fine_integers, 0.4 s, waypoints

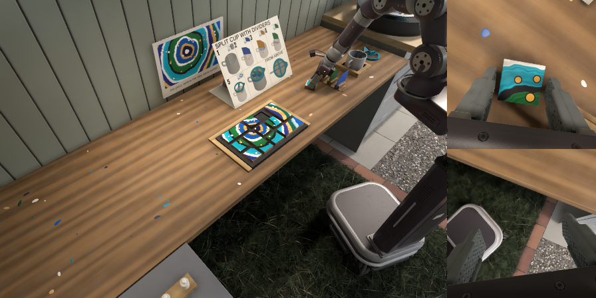R 405 -293 147, 26 43 -87, 84 -54 -1, 94. L 496 280 35, 25 26 -93, 73 -68 0, 60. Base. Camera -498 1053 844, 64 -20 -74, -31 -95 -1
40461,-29287,14696,-24667,-13372,-6524,9400,49620,28040,3520,-27086,-11790,-5125,5995,0,0,0

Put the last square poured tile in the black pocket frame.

40404,-29311,14706,-24669,-13379,-6527,9400,49846,28328,2805,-27077,-11790,-5070,2380,-1,6,-1
